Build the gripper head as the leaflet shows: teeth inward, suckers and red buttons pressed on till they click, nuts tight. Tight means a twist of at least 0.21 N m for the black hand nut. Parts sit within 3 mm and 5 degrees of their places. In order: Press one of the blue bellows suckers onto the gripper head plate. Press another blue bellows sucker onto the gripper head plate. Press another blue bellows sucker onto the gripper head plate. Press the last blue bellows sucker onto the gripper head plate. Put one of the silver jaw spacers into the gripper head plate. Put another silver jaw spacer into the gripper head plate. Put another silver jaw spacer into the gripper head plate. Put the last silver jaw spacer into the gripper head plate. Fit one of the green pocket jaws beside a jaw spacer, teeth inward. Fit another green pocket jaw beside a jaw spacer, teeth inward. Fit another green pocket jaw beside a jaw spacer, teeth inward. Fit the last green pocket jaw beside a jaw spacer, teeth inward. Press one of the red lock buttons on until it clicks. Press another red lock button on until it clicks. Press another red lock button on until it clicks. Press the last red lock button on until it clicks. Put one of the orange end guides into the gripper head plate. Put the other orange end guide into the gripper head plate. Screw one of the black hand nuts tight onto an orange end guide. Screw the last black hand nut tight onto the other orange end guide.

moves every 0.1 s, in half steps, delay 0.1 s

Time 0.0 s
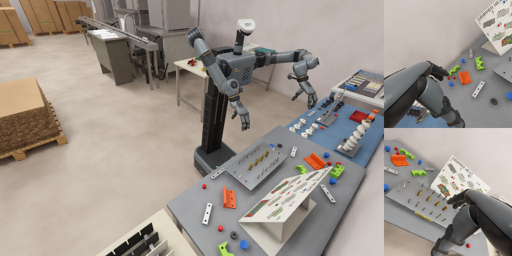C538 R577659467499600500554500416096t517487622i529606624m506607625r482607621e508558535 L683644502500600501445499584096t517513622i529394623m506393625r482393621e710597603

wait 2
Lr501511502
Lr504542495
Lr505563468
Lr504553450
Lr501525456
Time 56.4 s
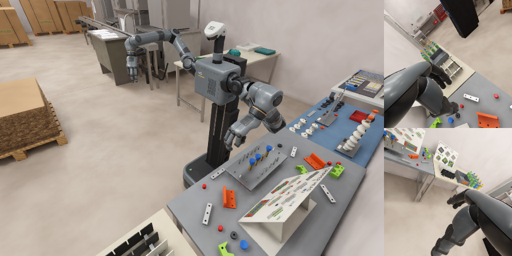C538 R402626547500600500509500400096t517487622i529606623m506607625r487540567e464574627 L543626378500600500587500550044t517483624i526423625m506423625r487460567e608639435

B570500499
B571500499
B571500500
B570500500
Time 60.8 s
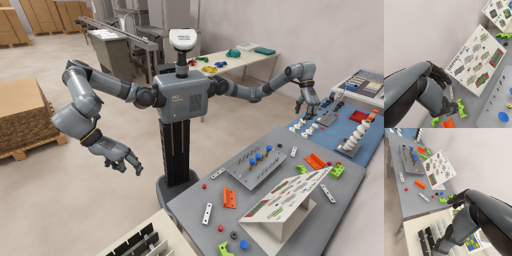C538 R452626349500600500599500486096t517487622i529606623m506607625r487540567e388575428 L648626449500600500470500596044t517483624i526423625m506423625r487460567e607640526

B500500570
R498500500 B499500566
B499500562
B500500557
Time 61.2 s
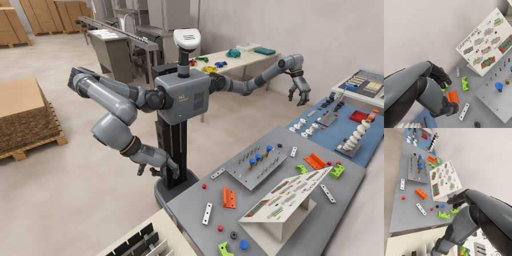C538 R481626346500600500600500506096t517487622i529606623m506607625r487540567e402575410 L654626483500600500452500588044t517483624i526423625m506423625r487460567e598640549

L498500498 B500500552
B500500546
R498500500 B500500540
B500500535
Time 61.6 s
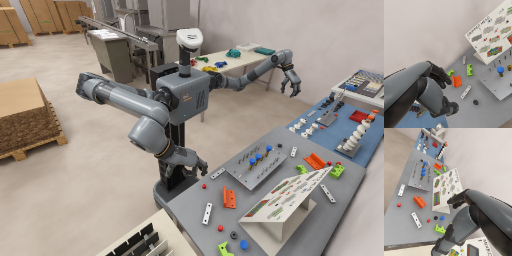C538 R504626347500600500598500521096t517487622i529606623m506607625r487540567e415575399 L653626509500600500439500579044t517483624i526423625m506423625r487460567e589640565

R498500500 B500500529
L500498500500502500500 B500500524
L500498498 B500500517
R498500498 L500500496 B500500511
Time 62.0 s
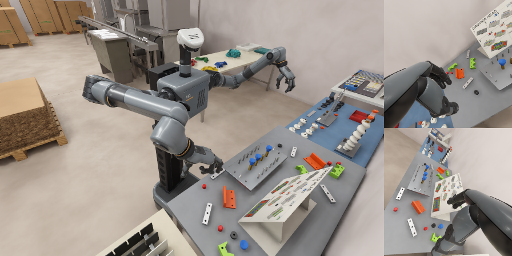C538 R513626348500600500596500527096t517487622i529606623m506607625r487540567e422575394 L652626519500600500435500576044t517483624i526423625m506423625r487460567e584639572

hold
hold
R498500500
hold
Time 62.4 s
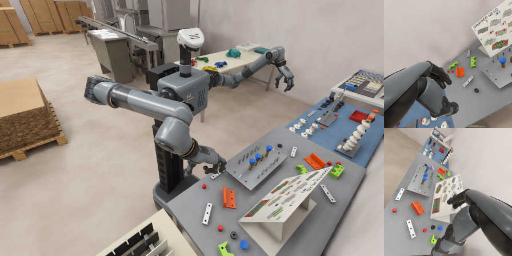C538 R514626348500600500596500528096t517487622i529606623m506607625r487540567e423574394 L652626520500600500434500575044t517483624i526423625m506423625r487460567e583639573

hold
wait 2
R498500498498500500500
R496502496496498502500
R494502494492498506500
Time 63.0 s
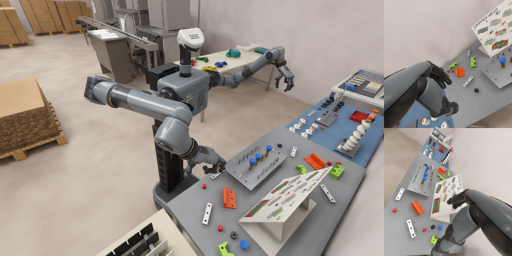C538 R513626348500600499596500528096t517487622i529606623m506607625r487540567e423574394 L652626520500600500434500575044t517483624i526423625m506423625r487460567e583639573

R494502492488496508500
R492502488486496508500
R492502484482496508500e498502500
R492500478478496508500e496504500
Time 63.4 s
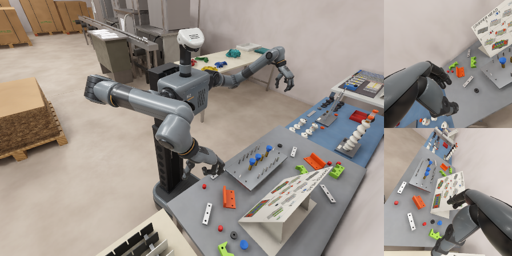C538 R512627345494599488595509531096t517487622i529606623m506607625r487540567e423574394 L652626520500600500434500575044t517483624i526423625m506423625r487460567e583639573

R495500472476496507500e498504498
R501502464472496505500e500504496
R509500458468496501500e500508494
R515496452466496497500e498510494
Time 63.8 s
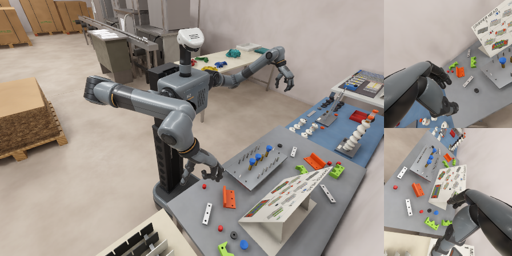C538 R512627337491594468593519531096t517487622i529606623m506607625r487540567e423575393 L652626520500600500434500575044t517483624i526423625m506423625r487460567e583639573

R521492450464494495500e500510492
R529486451460492493500e500512490
R535482453456490493500e500512488
R543474459454486491500e502512488
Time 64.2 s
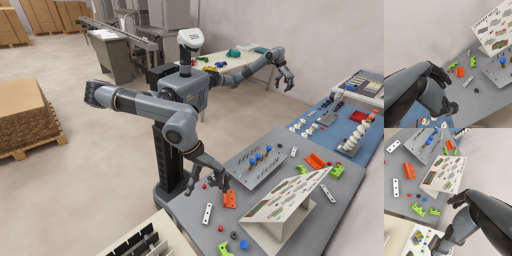C538 R517625326497584446593523530096t517487622i529606623m506607625r487540567e423578391 L652626520500600500434500575044t517483624i526423625m506423625r487460567e583639573

R551466465452482489500e502512488
R559458475450478487500e502514488
R566452487448474487500e504514488
R572446504446470487500e504516486
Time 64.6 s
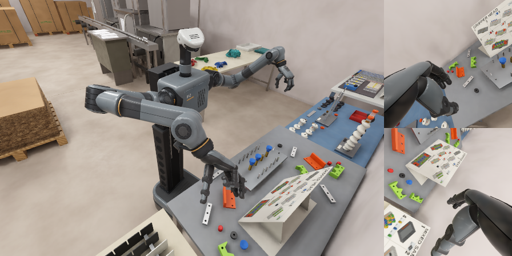C538 R529616319512560421590526534096t517487622i529606623m506607625r487540567e424581388 L652626520500600500434500575044t517483624i526423625m506423625r487460567e583639573

R580442520446464485500
R585438540446458485500
R587442562448456485500
R586438574454454479500
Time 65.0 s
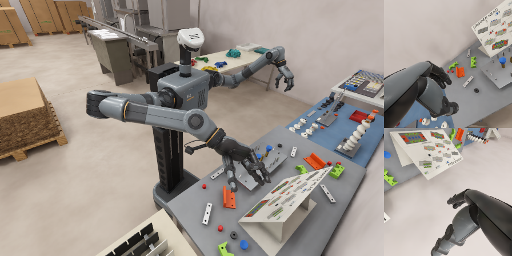C538 R547602324540523412582533546096t517487622i529606623m506607625r487540567e426585384 L652626520500600500434500575044t517483624i526423625m506423625r487460567e583639573

R583440566473456469500
R573444542497460460500
R561460525517460460500
R551486525527454471500e537542463
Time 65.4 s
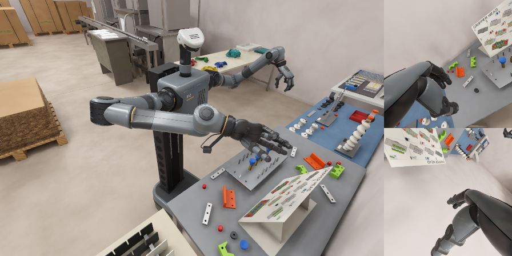C538 R567588338570498429570517569096t517487622i529606623m506607625r487540567e431590378 L652626520500600500434500575044t517483624i526423625m506423625r487460567e583639573

R539506531524448483500e537546465
R529534543512442498500e539550467
R519540544496442506500e539546471
R507548542486444512500e539540475
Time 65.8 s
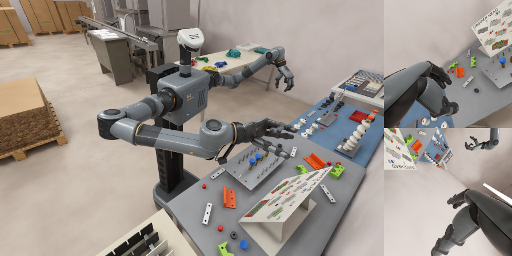C538 R574591346590499456544506590096t517487622i529606623m506607625r487540567e438600371 L652626520500600500434500575044t517483624i526423625m506423625r487460567e583640573

R495566538482446518500e536538479
R485584534483448524500e538538481
R475598525485450532500e540536483
R468610521477450537500e542530485
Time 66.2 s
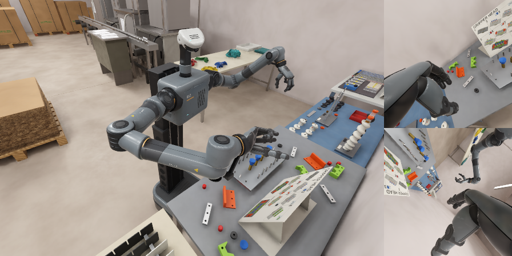C538 R573607356599510494504521598096t517487622i529606623m506607625r487540567e446607367 L652626520500600500434500575044t517483624i526423625m506423625r487460567e583640573

R469604523449448529500e538520487
R483578528418444506500e528496493
R493550526402438490500e520476496
R496534520402434484500e514474498
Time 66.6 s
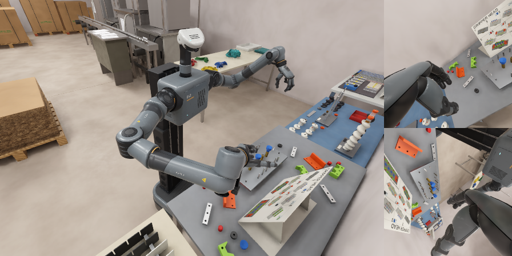C538 R567627363593527523465560572096t517487622i529606623m506607625r487540567e452608366 L652626520500600500434500575044t517483624i526423625m506423625r487460567e583640573

R494528510408432486500e514476498
R490528500412432492500e510474500
R486526492418434496500e512474500
R484520484424434502500e510478500
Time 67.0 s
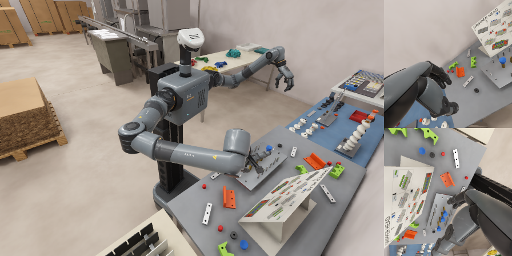C538 R565634365579542545455589496096t517487622i529606623m506607625r487540567e455602366 L652626520500600500434500575044t517483624i526423625m506423625r487460567e583640573

R482516480430436506500e506474502
R483512474434440511500
R481506470440444513500
R483502468446448517500
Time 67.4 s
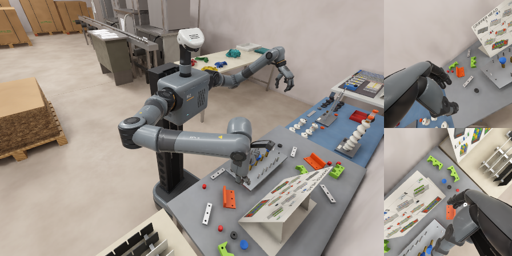C538 R561638360553570548468568435096t517487622i529606623m506607625r487540567e456598366 L652626520500600500434500575044t517483624i526423625m506423625r487460567e583639573

R483498466448452519500
R483492466452456519500
R483488466458462521500e502480504
R485488468462466521500e502480504
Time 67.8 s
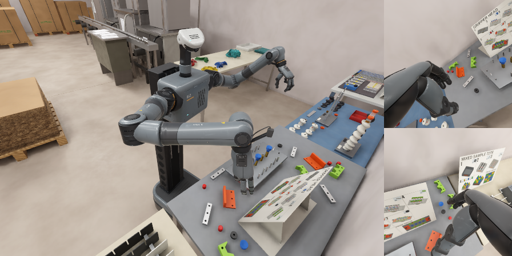C538 R555637351524593529492532406096t517487622i529606623m506607625r487540567e456594367 L652626520500600500434500575044t517483624i526423625m506423625r487460567e583639573

R487486470466472519500
R487486472472476517500
R489486476476480515500
R490486480478484514500
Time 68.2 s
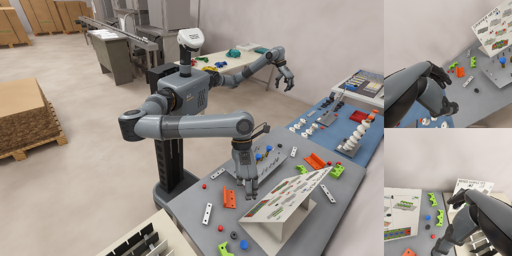C538 R552635344508599510508510401096t517487622i529606623m506607625r487540567e457592367 L652626520500600500434500575044t517483624i526423625m506423625r487460567e583639573

R492488484482488512500
R494490488488490510500
R496492492492494506500
R498496496496498504500
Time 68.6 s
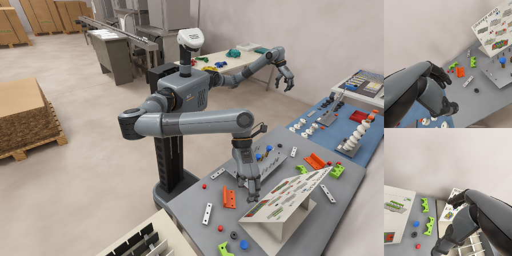C538 R551633341501600501515501401096t517487622i529606623m506607625r487540567e457591367 L652626520500600500434500575044t517483624i526423625m506423625r487460567e583639573

hold
hold
R506518492t500504501i500496501m500496500
R510538482t500510502i499491501m500490500
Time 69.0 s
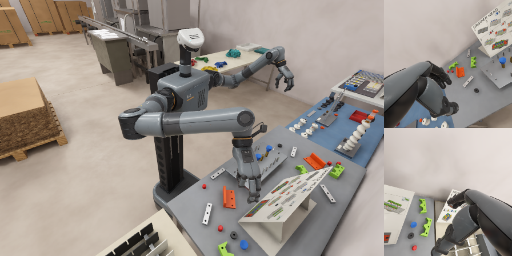C538 R551633340500600500515500401096t517487622i529606624m506607625r487540567e457591367 L652626520500600500434500575044t517483624i526423625m506423625r487460567e583639573

R515562476t500513502i499489501m500488500
R517580472t500512501i499488500m500488500
R519592472t500508500i499488500m500488500
R519598474i499488500m500488500
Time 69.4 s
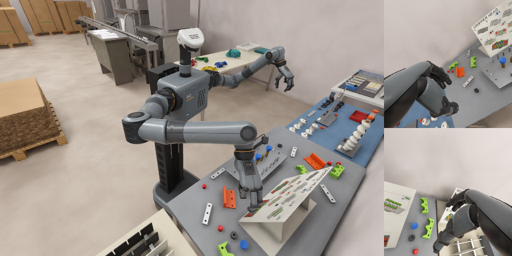C538 R554647335499600500515500401076t517500624i528592625m506593625r487540567e461597365 L652626520500600500434500575044t517483624i526423625m506423625r487460567e583639573

R517600476i499489500m500488500
R515600476t500502498i500495500m500495500
R515600476t500508499i500496500m500495500
R515600476t500504500i500499500m500499500
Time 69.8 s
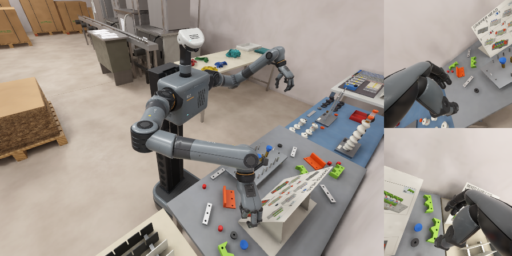C538 R557668330499600500515501401060t517505624i527580625m506581625r487540567e467605364 L652626520500600500434500575044t517483624i526423625m506423625r487460567e583639573

R514600478t500507500i500495499m500494499r500500499
R514600480t500502500i500499500m500499500r500499500
R512600482t500505500r500500501
R508596484t500507500i500498500m500498500r500500499
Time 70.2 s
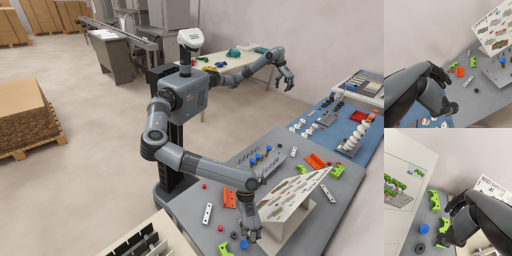C538 R561690326499600501516501401050t517511624i526578624m506578624r487540566e474615364 L652626520500600500434500575044t517483624i526423625m506423625r487460567e583639573

R506582488t500516498i499493499m500493498r500500497
R504568494t500502500i500500499m500499500r500500499
R502554498t500497500i500504500m500504500r500500501
R502540500m500505501
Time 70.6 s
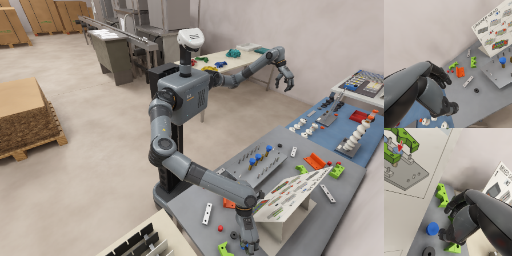C538 R562707324499600501516501401038t517520623i526575624m506575624r487540565e479622365 L652626520500600500434500575044t517483624i526423625m506423625r487460567e583639573

R500522500
hold
hold
hold
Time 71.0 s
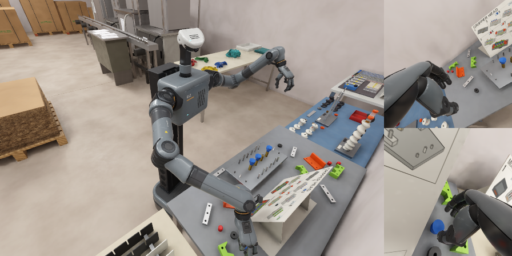C538 R562711324500600500516500401047t517515623i526579624m506579624r487540566e479624366 L652626520500600500434500575044t517483624i526423625m506423625r487460567e583639573

hold
R502504510500498500500
R506508518500496500500
R504514514
R502516504
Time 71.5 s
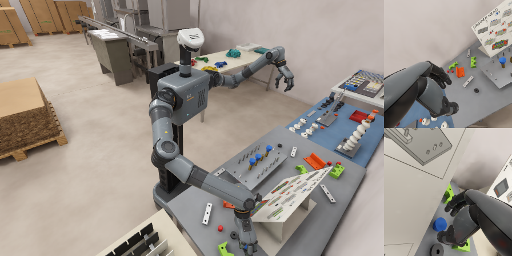C538 R563713326500600500517500402047t517515623i526579624m506579624r487540566e480624366 L652626520500600500434500575044t517483624i526423625m506423625r487460567e583639573

R500524500
R500528500
R500524500
R498516500
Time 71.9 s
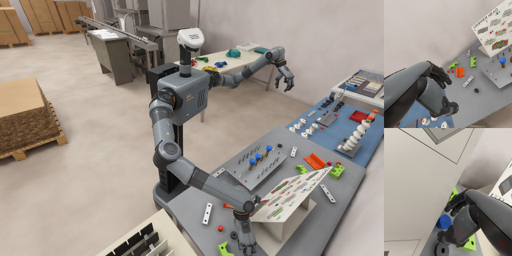C538 R563718326499600500517500401047t517515623i526579624m506579624r487540566e481627367 L652626520500600500434500575044t517483624i526423625m506423625r487460567e583639573

hold
R500502500
hold
hold
hold
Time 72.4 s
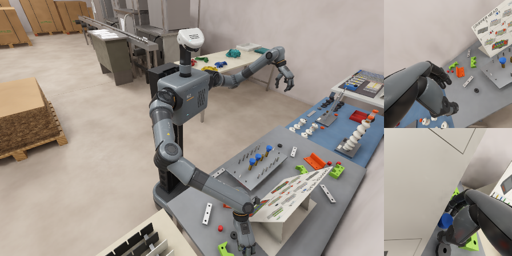C538 R563719326500600500517500402047t517515623i526579624m506579624r487540566e482628367 L652626520500600500434500575044t517483624i526423625m506423625r487460567e583639573

hold
Rt500506500i500495500m500495500
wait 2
Rt500504500i500496500m500495500
Rt500503500i500496500
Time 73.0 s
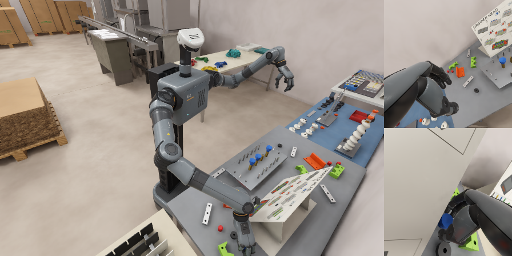C538 R563719326500600500517500402036t517521623i526574624m506573624r487540566e482628367 L652626520500600500434500575044t517483624i526423625m506423625r487460567e583639573

Rt500503500i500496500m500496500
Rt500503500i500496500m500495500
Rt500503500i500496500
Rt500504500i500496500m500495500
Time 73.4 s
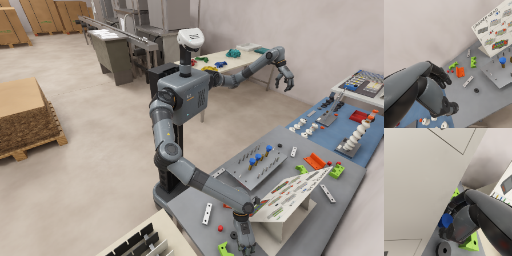C538 R563719326500600500517500402028t517524623i526569624m506568624r487540566e481628367 L652626520500600500434500575044t517483624i526423625m506423625r487460567e583639573

Rt500504500i500496500m500495500
Rt500503500i500499500m500499500
R500498502t501512497i500496499m500496498r500500498
R500492502t502521494i499492498m500492496r500500497
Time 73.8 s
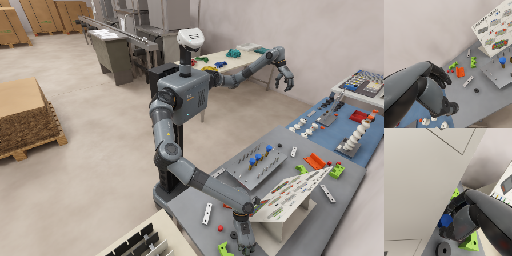C538 R563719326500600500517500402025t517525624i525568625m506566625r487540566e481627367 L652626520500600500434500575044t517483624i526423625m506423625r487460567e583639573

R500482500t502523493i499490497m500490496
R500466500t502522493i499488497m500488496r500500497
R500450500r500500497
R500452500
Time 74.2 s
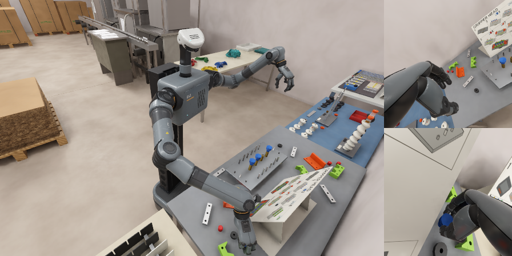C538 R563712326500600500517500402022t517527623i525567625m506565624r487540562e479624366 L652626520500600500434500575044t517483624i526423625m506423625r487460567e583639573

R498474500500500500500r500500497
hold
hold
Rr500501498
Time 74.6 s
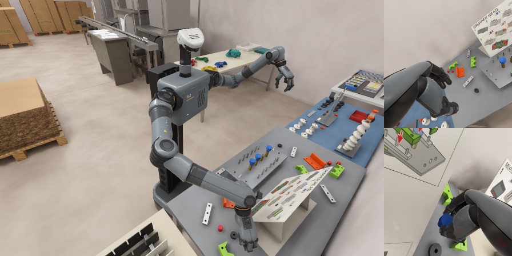C538 R563709326500600500517500402022t517527623i525567625m506565625r487540559e478622365 L652626520500600500434500575044t517483624i526423625m506423625r487460567e583639573

hold
R500496500
R500476500r500501499
R500450500
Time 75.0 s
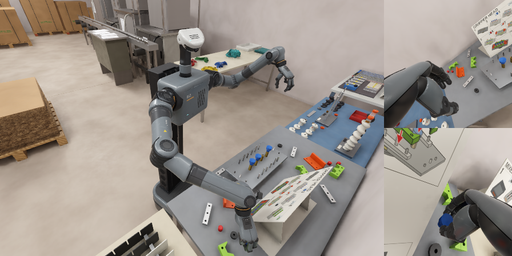C538 R563706326500600500517500402022t517527623i525567625m506565625r487542557e478621365 L652626520500600500434500575044t517483624i526423625m506423625r487460567e583639573

R500424500
R502406504
R504398510500498500500
R508398520500494500500
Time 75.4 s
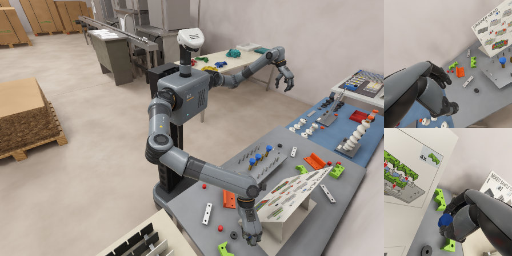C538 R563689327500600500518500402022t517528623i525567625m506565625r487542557e474613364 L652626520500600500434500575044t517483624i526423625m506423625r487460567e583639573

R515402534502490500500
R523410551502486500500e494456502
R531426567500482500500
R534440579500480502500
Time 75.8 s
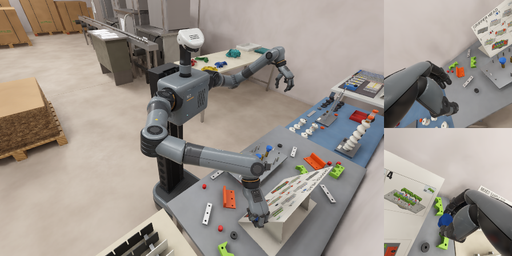C538 R568670337501600500528499404022t517528623i525567625m506565625r487542557e472604364 L652626520500600500434500575044t517483624i526423625m506423625r487460567e583640573

R538456587502478502500
R542468591502476500500
R542480595500476500500
R542486597500476500500
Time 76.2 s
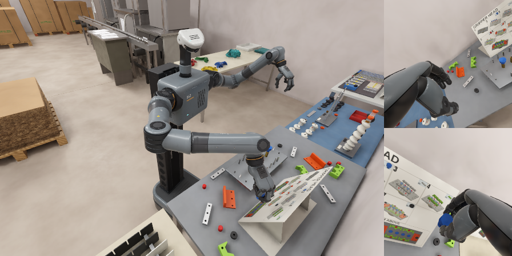C538 R577662359500600500545500411022t517528623i525567625m506565625r487542557e477602365 L652626520500600500434500575044t517483624i526423625m506423625r487460567e583640573

R544494599502474500500
R544500599502474500500
R544506597500474500500
R544510597500474498500
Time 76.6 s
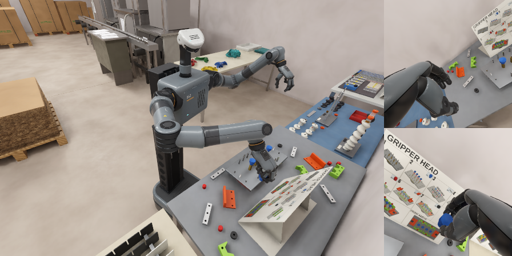C538 R585662378500600500560500420022t517528623i525567625m506565625r487542557e486603366 L652626520500600500434500575044t517483624i526423625m506423625r487460567e583640573

R542514597502474498500
R542518597502474500500
R542520595500476500500
R542524595500476498500
